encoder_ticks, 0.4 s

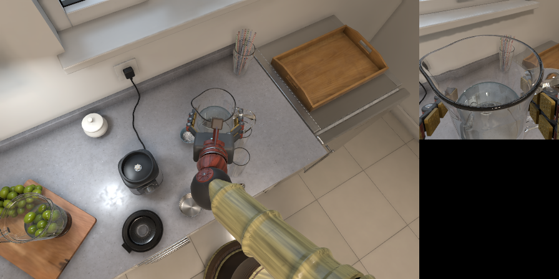R joints 35 -15 26 116 92 -37 112, 395 -454 316, 17 -85 -50, -98 -21 2, 105. Torso joints 226. Camera 339 -102 964, 7 -39 -92, -96 -27 4
2442,1877,2349,3368,3089,1627,3326,105,226

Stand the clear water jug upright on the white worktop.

2572,1883,2350,3352,3065,1664,3314,96,227
